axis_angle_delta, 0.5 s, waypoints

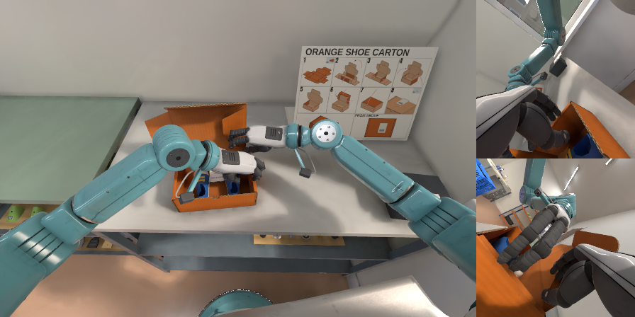R 513 -81 912, 42 52 -75, 8 80 60, 30, tips 15 24 125, 21 71 126, 4 68 125. L 424 -80 888, 20 -22 -96, 7 98 -21, 31, tips 15 -24 124, 21 -70 126, 4 -70 125. Base. Head -10 52. Camera 150 -13 1331, 61 -11 -79, -17 -99 0

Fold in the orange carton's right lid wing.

right position: -2.2 -2.9 -0.4; rotation: 0.76 0.47 0.46 10.0; gripper: 3.2; thumb: 0.0 0.0 0.0; index: 0.0 0.0 0.0; middle: 0.0 0.4 0.1
left position: 0.1 0.4 -1.3; rotation: 0.99 0.13 0.04 1.8; gripper: 2.9; thumb: 0.0 0.0 0.0; index: 0.1 0.4 0.0; middle: 0.0 0.0 0.0
base: 0.0 0.0 0.0
head: 0.1 0.0
